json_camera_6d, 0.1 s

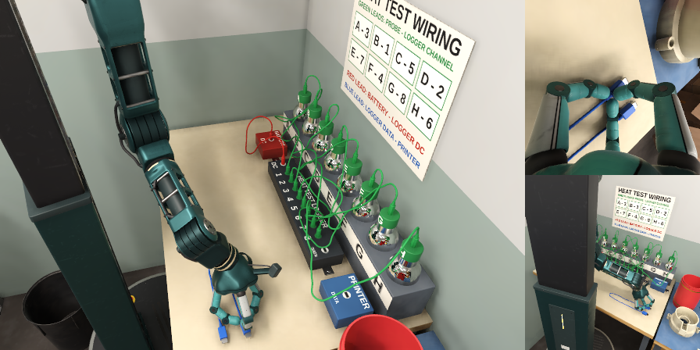R -40 324 836, 18 97 18, -64 26 -72, 10, tips 0 -14 136, 10 6 134, -13 7 135. Base. Camera 797, 1 -76 -65
{"arm": {"position": [-0.040, 0.324, 0.836], "rotation": [0.743, -0.013, -0.669, -0.644, 0.259, -0.720], "gripper": 0.010, "thumb": [0.000, -0.014, 0.136], "index": [0.010, 0.006, 0.134], "middle": [-0.013, 0.007, 0.135]}, "base": [0.000, 0.000, 0.000]}

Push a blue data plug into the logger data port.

{"arm": {"position": [-0.039, 0.324, 0.836], "rotation": [0.739, -0.013, -0.674, -0.647, 0.266, -0.715], "gripper": 0.006, "thumb": [0.000, -0.012, 0.135], "index": [0.010, 0.006, 0.135], "middle": [-0.009, 0.006, 0.134]}, "base": [0.000, 0.000, 0.000]}
